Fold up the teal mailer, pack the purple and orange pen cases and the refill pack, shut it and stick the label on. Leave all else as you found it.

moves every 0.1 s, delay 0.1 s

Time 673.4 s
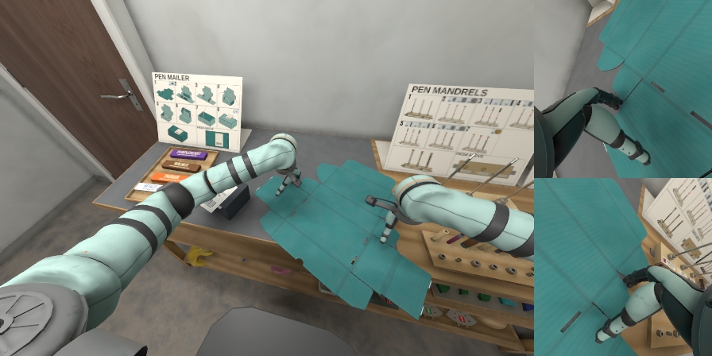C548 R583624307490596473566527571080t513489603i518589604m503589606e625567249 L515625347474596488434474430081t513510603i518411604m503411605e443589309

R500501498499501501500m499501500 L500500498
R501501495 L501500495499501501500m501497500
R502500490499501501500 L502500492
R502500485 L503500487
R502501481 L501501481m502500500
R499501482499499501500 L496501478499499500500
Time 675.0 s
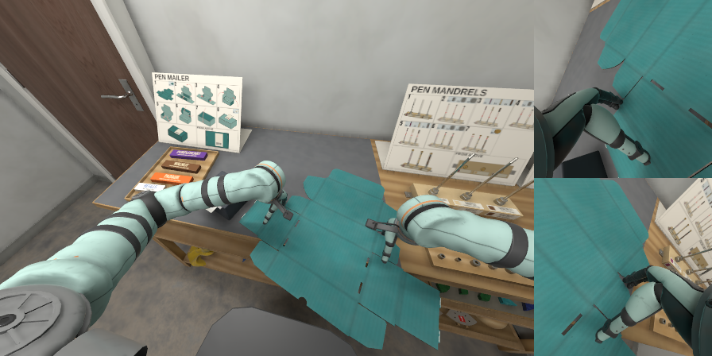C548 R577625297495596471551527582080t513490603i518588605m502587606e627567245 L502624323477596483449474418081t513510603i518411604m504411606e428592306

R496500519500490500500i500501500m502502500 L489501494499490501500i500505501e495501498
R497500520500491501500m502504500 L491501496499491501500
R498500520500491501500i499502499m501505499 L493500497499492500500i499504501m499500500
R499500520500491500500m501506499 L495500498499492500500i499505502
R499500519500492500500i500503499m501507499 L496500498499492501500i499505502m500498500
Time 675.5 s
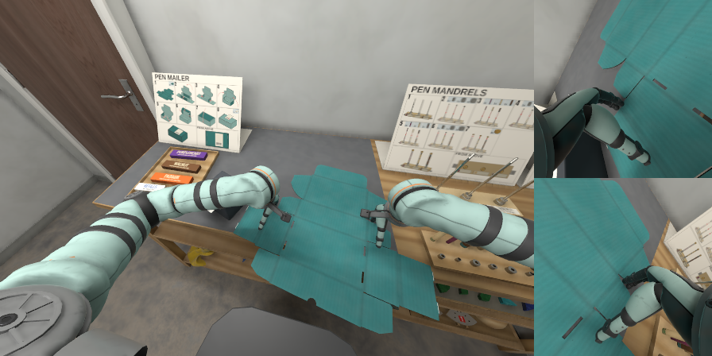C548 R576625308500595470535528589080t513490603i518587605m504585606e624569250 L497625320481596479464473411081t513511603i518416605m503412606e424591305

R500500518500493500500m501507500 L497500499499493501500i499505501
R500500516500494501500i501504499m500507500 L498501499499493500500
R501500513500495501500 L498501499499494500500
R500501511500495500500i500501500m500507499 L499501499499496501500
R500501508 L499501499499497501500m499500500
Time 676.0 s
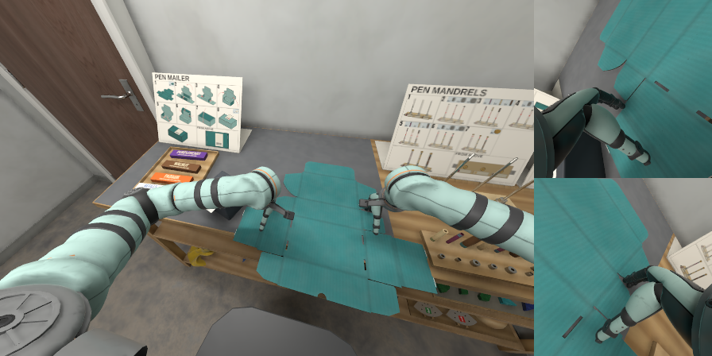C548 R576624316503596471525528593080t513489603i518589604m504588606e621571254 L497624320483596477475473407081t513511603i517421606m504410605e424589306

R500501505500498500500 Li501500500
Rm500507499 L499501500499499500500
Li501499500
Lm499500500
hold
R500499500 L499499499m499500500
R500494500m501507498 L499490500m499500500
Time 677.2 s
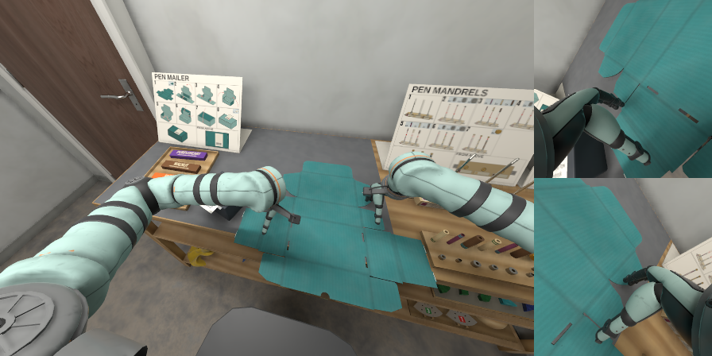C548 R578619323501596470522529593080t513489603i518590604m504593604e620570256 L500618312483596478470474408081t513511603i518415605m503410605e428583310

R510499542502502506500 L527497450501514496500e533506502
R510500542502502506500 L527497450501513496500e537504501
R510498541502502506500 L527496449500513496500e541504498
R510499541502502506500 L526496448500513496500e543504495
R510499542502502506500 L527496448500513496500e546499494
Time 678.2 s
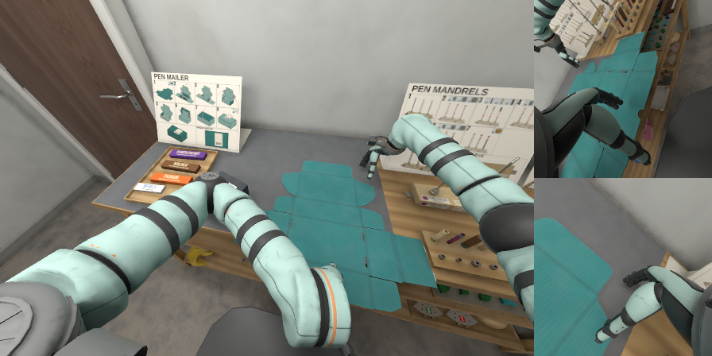C549 R586619361479594472521532592080t513489603i518590604m504590605e597570277 L526615266488598488433483428081t513511603i518411604m504410605e466581309

hold
hold
Rm500498500
Ri499500500m499487500
Ri497500500m500460488
R499498499i496499500m501451468
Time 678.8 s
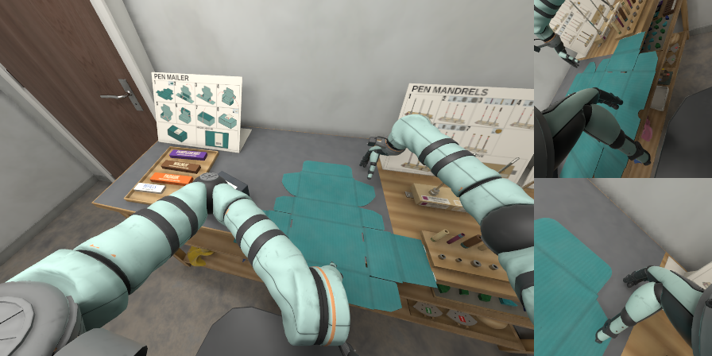C548 R586619361480594473522531592080t513489603i518590604m504586605e598570277 L526615266488598487433482428081t513511603i518411604m504410605e466582309

Ri496499500m502465461
Rm501486471
Ri499500500
hold
Rm500500498
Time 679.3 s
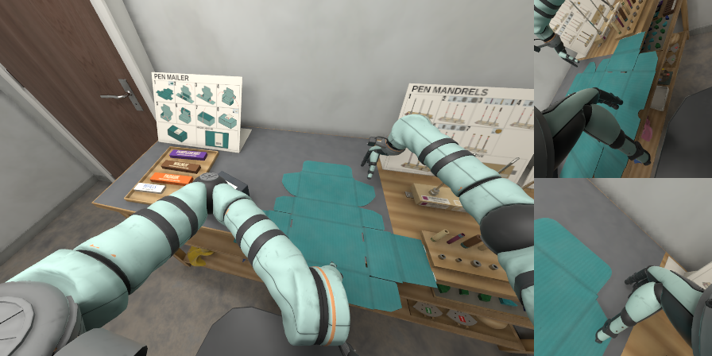C548 R586619361480594473522531592061t513490603i513589604m505537564e597570277 L526615266488598487433482428081t513511603i518411604m504410605e466582309

Rt499491497i505499501m500497504
Rt499486493i506489503m500498505
Rt499486493i506482504m500499505
Ri503482503m500499505
Ri501482501m500499505
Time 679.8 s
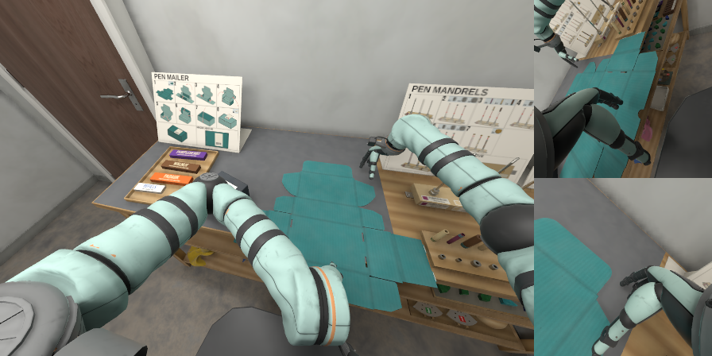C548 R586619361480594473522531592066t512476597i519575607m505534568e597570277 L526615266488598487433482428081t513511603i518411604m504410605e466582309

Ri499482499m500499505
Ri499483498m500499505
Ri498483496m500499505
Ri498484495m500499505
Ri499488495m500499505
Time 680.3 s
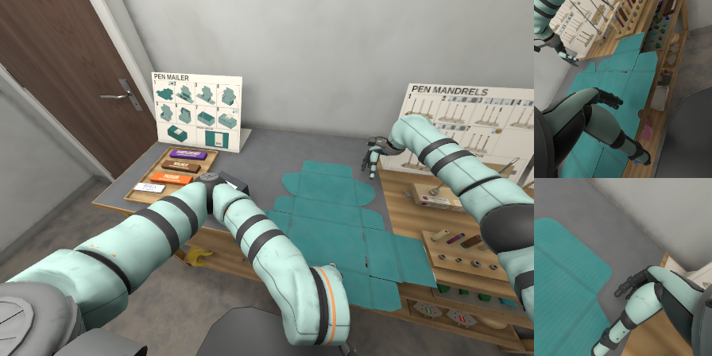C548 R586619361480594473522531592052t512475596i518548605m505532577e597570277 L526615266488598487433482428081t513511603i518411604m504410605e466582309

Ri500492495m500500505
Ri500495496m500500505
Ri500496496m500501505
Rm500501505
Rm500501505
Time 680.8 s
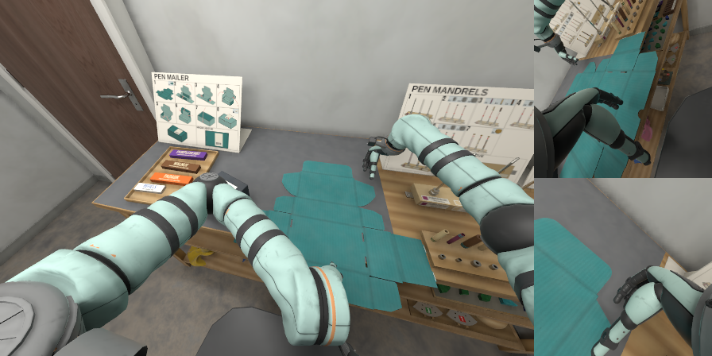C548 R586619361480594473522531592046t512475596i517536598m505532585e597570277 L526615266488598487433482428081t513511603i518411604m504410605e466582309

R498498498m499501505
Rm499501505
Rm500501504
hold
hold
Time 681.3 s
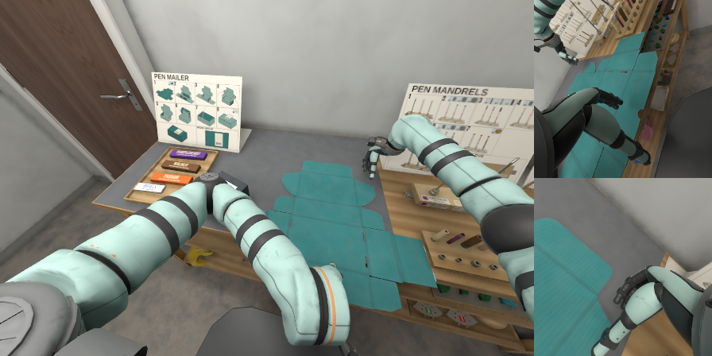C548 R586619361480594473522531592047t512475596i517535597m504534593e598570277 L526615266488598487433482428081t513511603i518411604m504410605e466582309

R498510498 L500509498
R497521497 L500519498
R498522497 L499520499
R499517497 L499517499e490520491
R498509497 L499513499e492516492
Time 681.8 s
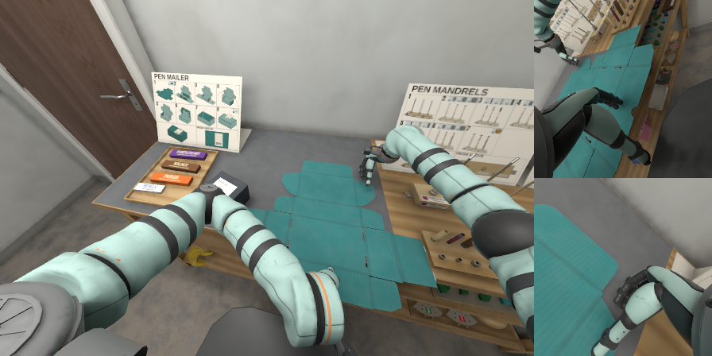C548 R586628360480594473522531592047t512475596i517535597m504534594e596573277 L526623266488598487433482428081t513511603i518411604m504410605e463588306

L499509499e493512494
L499506499
L499504499
L499503499
R499498498
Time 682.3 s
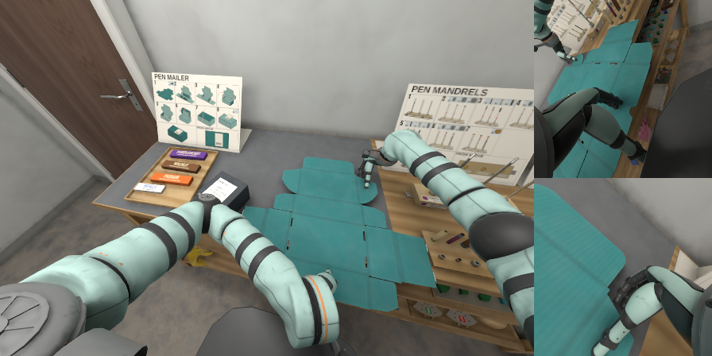C548 R586630360480594473522531592047t512475596i517535597m504534594e596575277 L526628266488599488432483428081t513511603i518411604m504410605e461594304

R498498492t500498498
R496498485t500497498
R496498483 Lm499500501
R496499484t496499498 L499497500500499500500
R497499490t493500499 L499487506502499499500
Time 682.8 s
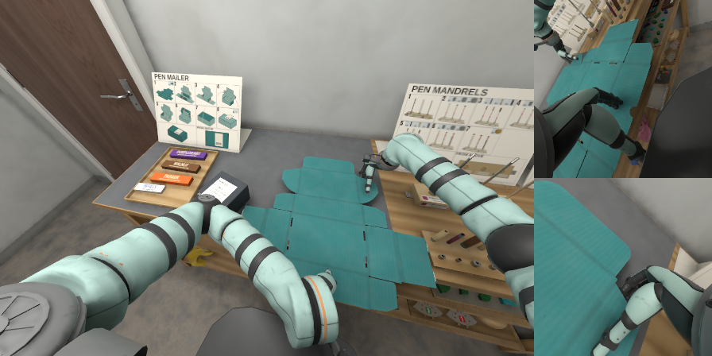C548 R584629355480594473522531593049t512473595i517535597m504534594e601577272 L526628266488599488433483428081t513511603i518411604m503410605e460594304

Rt497501500 L499478515504498497500
R498498499t502501501 L499486527507497493500
Rt504500501 L499498536510496491500
R499498499500499500500t503500501 L499504539511495491500m501500499
L499505536511495491500
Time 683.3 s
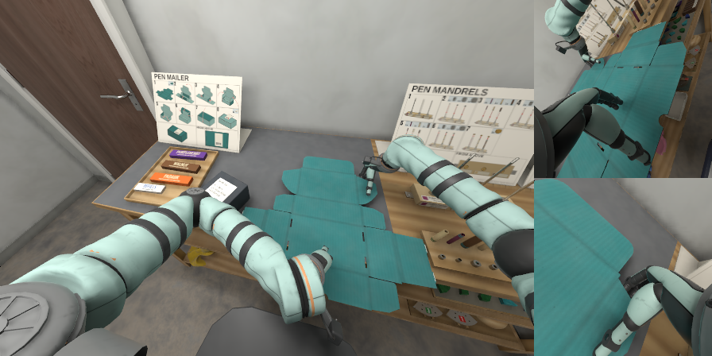C548 R584630353480594473521531593047t510475596i517535597m504534594e604577270 L527623280499600499436499423081t513511603i518411604m503410606e454592306

L499503522508498494500
hold
hold
hold
Lt504498501i500498499
Lt527482502i501489495m500494499
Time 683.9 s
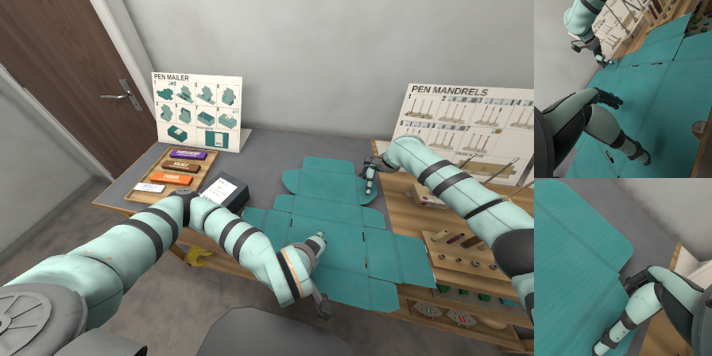C548 R584630353480594473521531593045t511477597i517535597m504534594e603577270 L527624289506599508438510422081t513511603i518411604m504410605e447592307

Lt547456492i503481490m500480495
Lt544433475i504477484m500468487
Lt514425462i503480483m500471484
Lt487442466i502488488m500486490
Lm500492492
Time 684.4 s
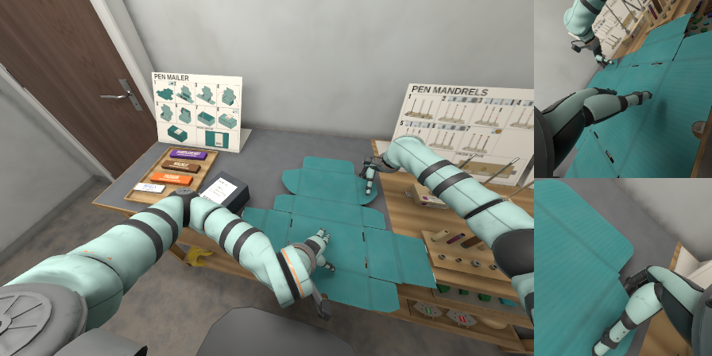C548 R584630353480594473521531593045t511477597i517535597m504534594e603577270 L527624289506599508438510422050t568446582i521388590m504379594e447592307

Lt489489493
Lt496496498
R499498498 L500507500502500498500t496498499
L500523500506500495500t497499500
R499496498i499500500 L500532500508499494500t498499500i500497496e491511493
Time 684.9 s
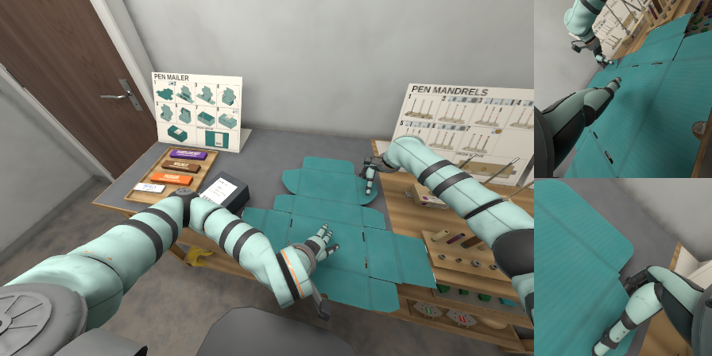C548 R584630353480594473521531593045t511477597i517535597m504534594e604577270 L527626289507599510438512422024t548414563i522383586m504371586e447593306

R498493498 L500531500507500494500e494508495
R499489497 L500523499505500495500e496505497
R499483497 L499513499
R499475495i500498500 L499508499500500500500i501499499
R498468492 Li501500500
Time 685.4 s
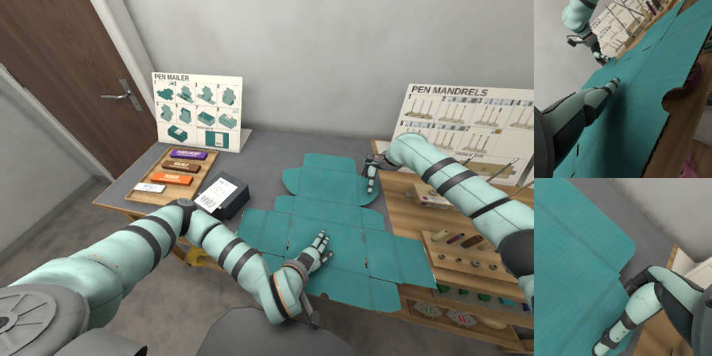C548 R584625352480594473521531593046t511476597i516536597m504534594e605576270 L528639290517596521441527424027t547413563i522379581m504369583e444598303

R497464488i500497500 Li501501501
R496461483 Li501501501
R495460478i500497498 Li501502502m500505506
R494462474i501498497 Li501503502
R493466471i501500498m500499499 Li501503503m500506507
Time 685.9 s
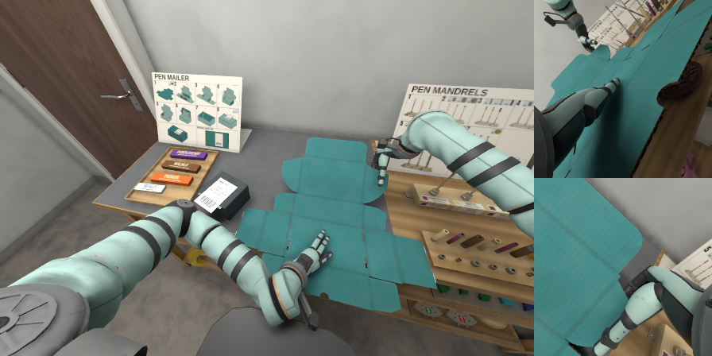C548 R582607345480594474521530593046t511476597i516534598m504535594e613567265 L528640290517596522441528424028t547413563i522377578m504367581e444598303

R492470467i500501498 Li501504503m500507509
R491474464 Li502504503m500508509
R491478462i499499498 Li502504502
R490482460i499497499m500500501 Li502503502m500508509
R490487458i500496500 Li502502500
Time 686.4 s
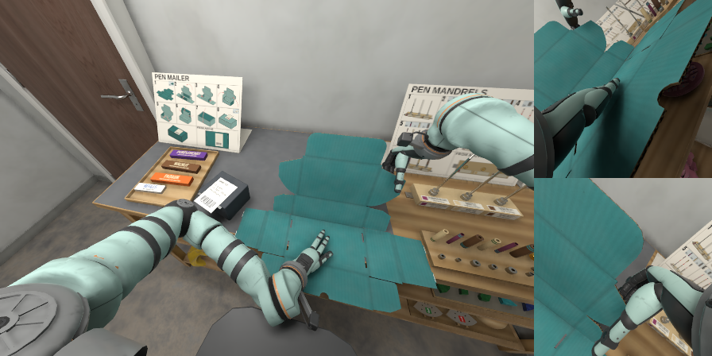C548 R578592326480595474521530593047t511476597i517536596m504535594e623558255 L528640290518596523441529424027t547413563i523377579m504368582e444598303

R490492457i500494499m500500499 Li501504502
R489497457i500494499m500500499 Li501504504m500509510
R489503457i499496499 Lm500510511
R490509459i500499499
R491515462496500501500i500502499 Li500504505m500511512
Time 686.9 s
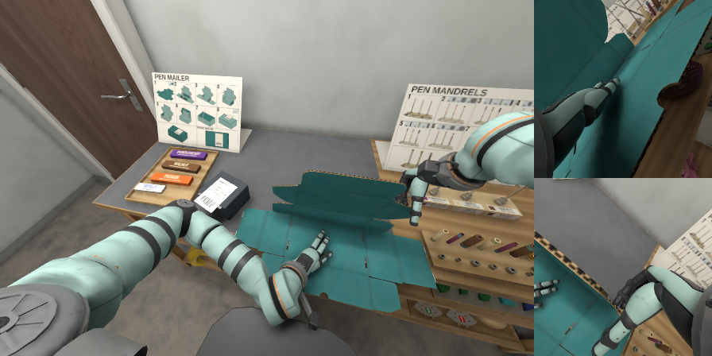C548 R573589303480595474521530593044t511476597i517532597m504535594e630551241 L528640290517596523441529424027t547413563i523378578m504368582e444598303

R491519465492500502500i500507501 Li500504505
R492520470490500502500i501508501 Li500504506m500512513
R493521474489500502500i501508502 Lm500513513
R494520478490500503500i502505502 Lm500514514
R495517482492500502500i501501503 Li500505505
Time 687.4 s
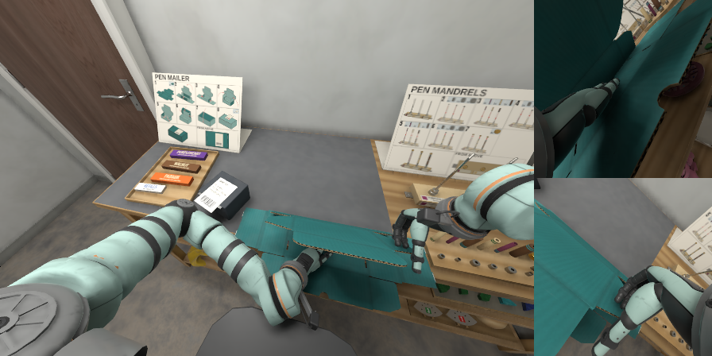C548 R568600285477590462520542588048t511476597i517538597m504535594e632551235 L528640291518596523441529424027t547413563i523378579m504369583e444598304

R497513487495500501500i499493499 Lm500514514
R497510491i499493499 Li500505505
R497506494i499492499 Li500506506m500515514
Ri499493498
Ri500496498 Li500505506m500515514
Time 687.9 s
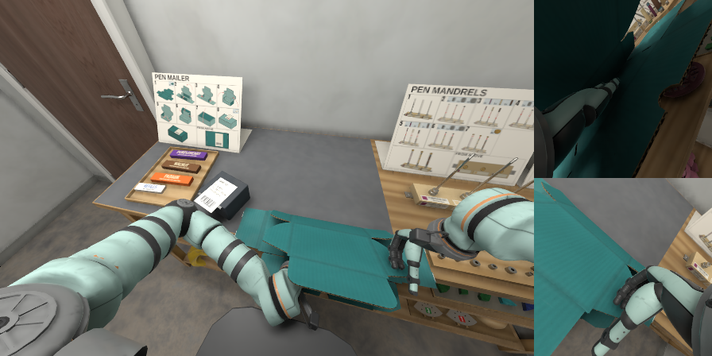C548 R567607278475586455519550584045t511476597i517533597m504535594e633554233 L528640291518596523441529425026t547413563i523379580m504370584e444598304

Ri500502499 Li500505506m500515514
Ri500507502
Ri500507502 Li500505506m500516514
Ri500508502
Ri501509503
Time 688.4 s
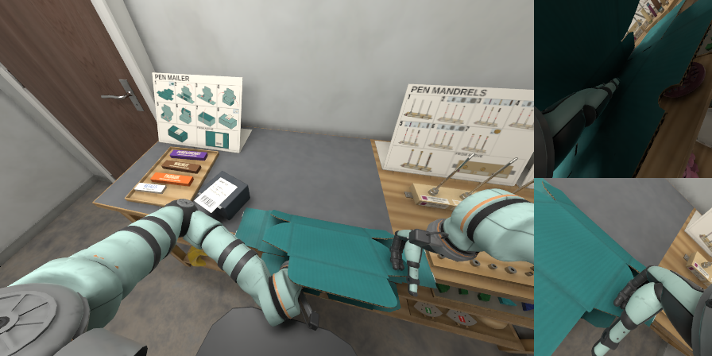C548 R567607278475586455519550584044t511476597i517531595m504535594e633554233 L528640291518596523441530425025t547413563i523379581m503370585e444598304

Ri502511506 Lm500516514
R501493505501500499500i503509506 Li500504505
R503482514504500499500i501503504e499497504 Lm500516515
R505472524509500498500i499496501 Li500504504
R507467534514500496500i498493499 Li500504505m501516515
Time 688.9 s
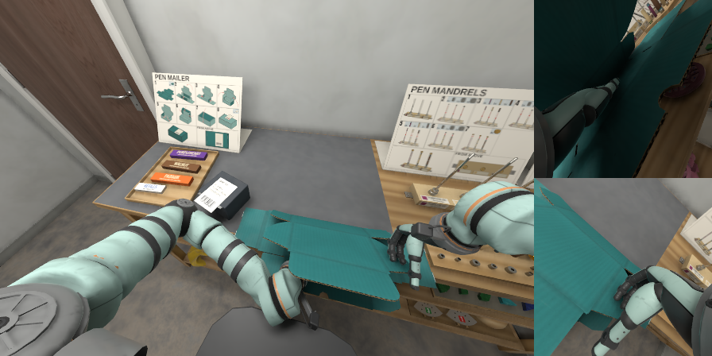C548 R568604281476587457520547586049t511476597i519541600m504535594e633553234 L528639291518595524441530425025t547413563i523379582m503371585e444598304

R508467542514500497500i498490496 Li500505505
R510473546i500488493 Li500504504
R516481545503500499500i500492493 L498493500494501505500i500504504
R524489540i500500498 L497473501490504508500i500503503e501481513
R535495529i500507502 L495464504490510509500m500515512e496466521
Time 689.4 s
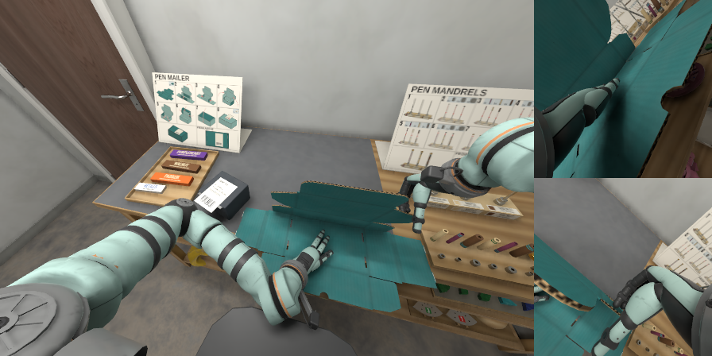C548 R574589304479594472521532592042t511476597i517527594m504535594e630551242 L528638291517596522440527425023t547413563i523381584m504373588e444597304

R545499516i500508504 L493469509493517508500i500498497m500507505e485454524
R541502503503495499500i500505503 L491476512495523506500i500497497m500492493e476448522
R523506492508486499500 L491478513496525505500i500497497m500488490
R510508487511480499500 L491478514497525504500m500490491
R506508486512477498500 L491478515496525504500m500492492
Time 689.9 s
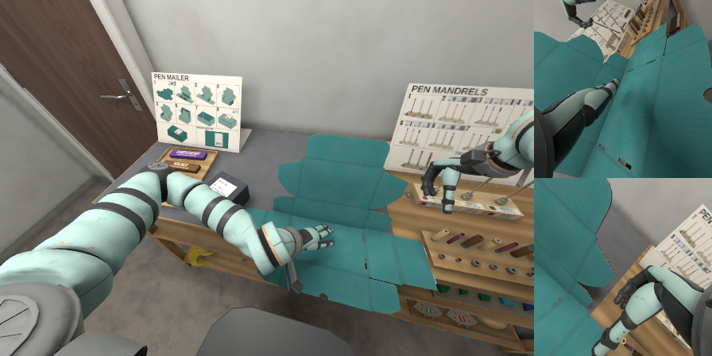C548 R593590311482595476511527596046t511476597i517535597m504535594e632553234 L524624295508599507416510447021t546413563i522380582m504379594e435574315

R506509486511477498500e504511474 L493483512497519503500
R507509486511478498500 L497490506
R507509486511478499500 L499496501499502500500
R507509485511477499500
R507509486511477499500
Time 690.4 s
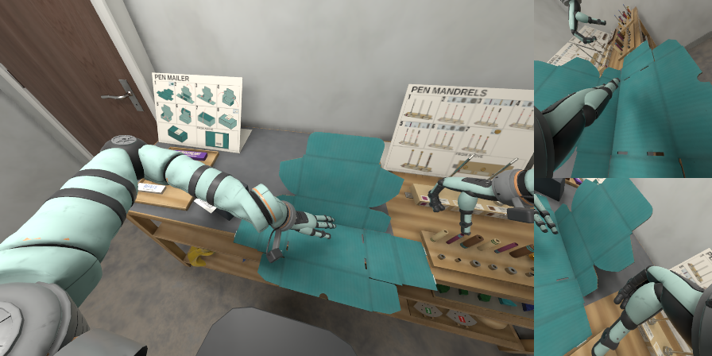C548 R597596305493599492470505595047t511476597i517535597m504535594e635557218 L522618300505600502404505471025t546413563i522379581m504371586e428561316

R507508486511478498500
R505506489509483498500
R502503494504492499500
R499500498
hold
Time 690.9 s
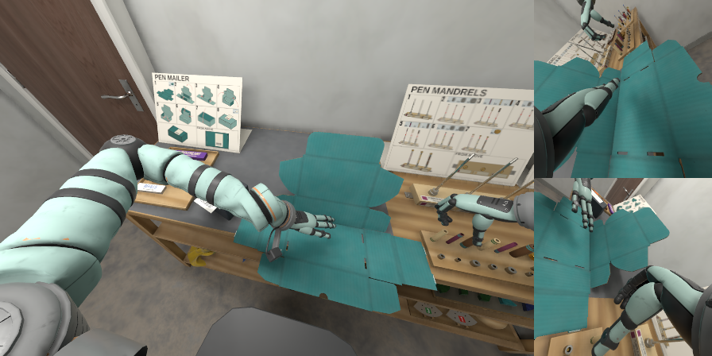C548 R601600300495600507440491580047t511476597i517535597m504535594e634561208 L521618300505600502404505471025t546413563i522379581m504371586e428560317

R498498500500500500500
R499498499i501503502m500501501
Rt500497498i502522507m499511506
Rt500495496i502550505m499537510
Rt501494493i500560495m499560502
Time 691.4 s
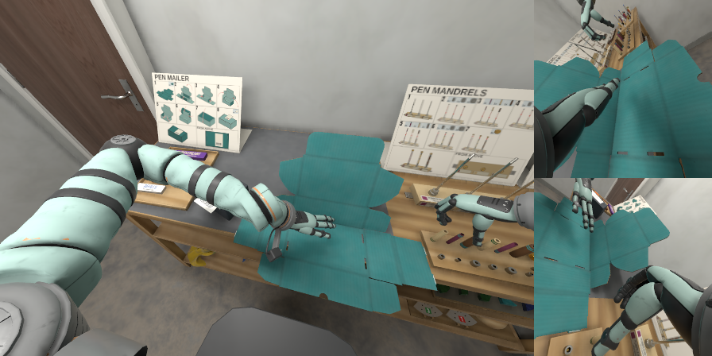C548 R601600300495600507440491580052t511475596i518542601m504538596e634561208 L522618300505600502404505471025t546413563i522379581m504371586e428560317

Rt499496495i499548488m500560492
Rt499498496i499526488
Ri500513491m500516492
Rt501500499m500507495
Rt502499499
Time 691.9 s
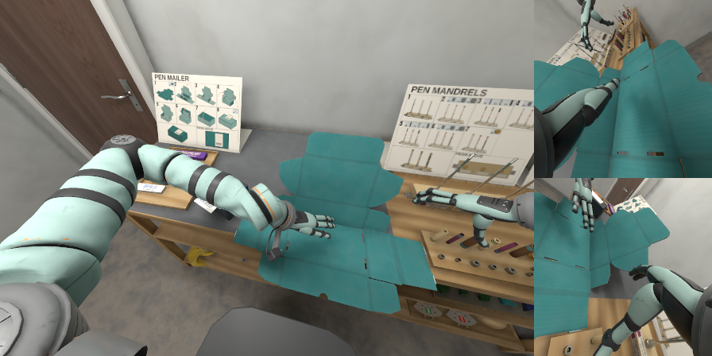C548 R601600300495600507440491580080t511469589i518607592m503607594e634561208 L522618300505600502404505471025t546413563i522379581m504371586e428560316

Lt504502500i500501500
Lt520518508i499503503m500502502
Lt525546522i497506505m499507504
Lt506573532i496508507m499511504
Lt469587526i497507505m500514502
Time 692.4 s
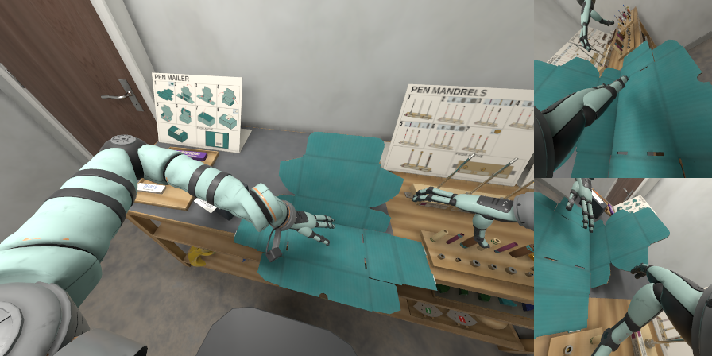C548 R601600300495600507440491580080t513469589i518610590m503611591e634561208 L522618300505600502404505471038t565429571i521383584m504374588e428560317

Lt445577506i498504503
Lm500505500
Lt475523490m500502500
Lt490509494
Lt497503496
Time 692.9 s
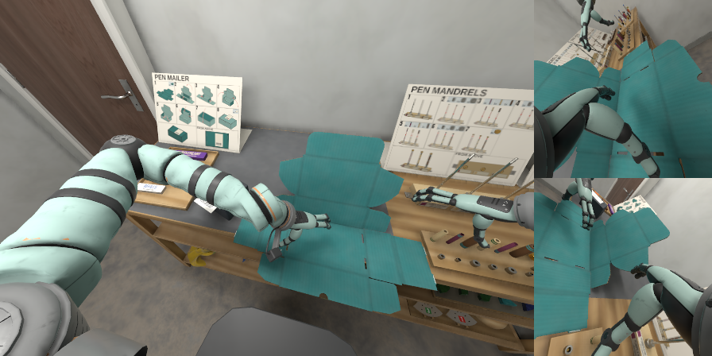C548 R601600300495600507440491580080t513469589i518610590m503611591e634561208 L522618300505600502404505471081t517528593i518390590m504389591e428560317

Lt497501498
Lt499500499 B497497500
B488490500
B477480500
B467472501
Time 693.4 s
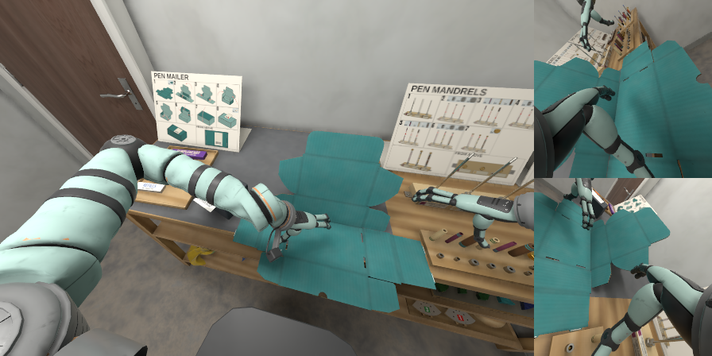C549 R601600299495600506440492580080t513469589i518610590m503611591e635561206 L522618299505600501404505471081t513531589i518390590m504390591e429560314

B462468501
B462468500
B468472500
B477480500
B489491500
